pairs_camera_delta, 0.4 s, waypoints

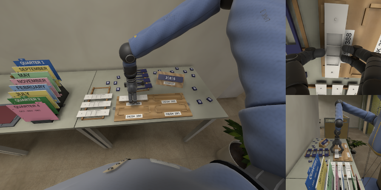R -73 21 732, 0 65 76, 6 76 -65, 41, tips 0 -32 159, 15 31 160, -15 31 160. Base. Head 1 50. Camera 606, 0 -64 -76

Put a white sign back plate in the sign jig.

position x=+1 y=+2 z=+4 rotation rx=-0.1 ry=-0.3 rz=-0.4 grip=-15 thumb thumb_x=+0 thumb_y=+7 thumb_z=-3 index index_x=+0 index_y=-6 index_z=-2 middle middle_x=+0 middle_y=-5 middle_z=-2 | base forward=+0 left=+0 turn_left=+0.0
